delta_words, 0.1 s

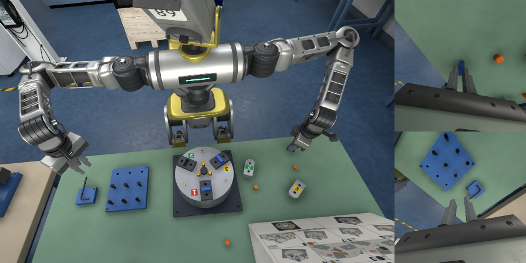R -406 576 287, 0 100 0, -44 0 -90, 20. L 353 729 433, -13 99 9, -54 0 -84, 11. Base. Camera 757, -5 81 58, 100 6 0

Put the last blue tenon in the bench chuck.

R right 0 L up 3 close 11 B500500500
